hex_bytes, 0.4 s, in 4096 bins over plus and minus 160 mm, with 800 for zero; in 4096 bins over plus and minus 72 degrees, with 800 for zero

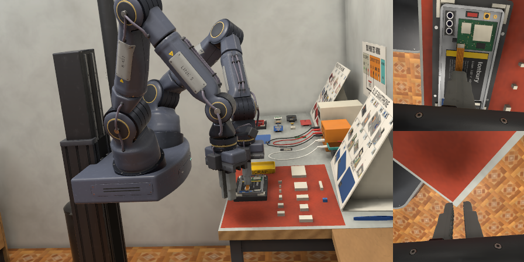R 41 416 1105, 0 100 0, 58 0 -81, 14. L 112 469 1348, 0 100 0, 99 0 -16, 0. Base. Camera 1286, -2 22 98, 100 10 0

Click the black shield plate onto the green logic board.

800800800800800800E078018057AA800800800D27800800800
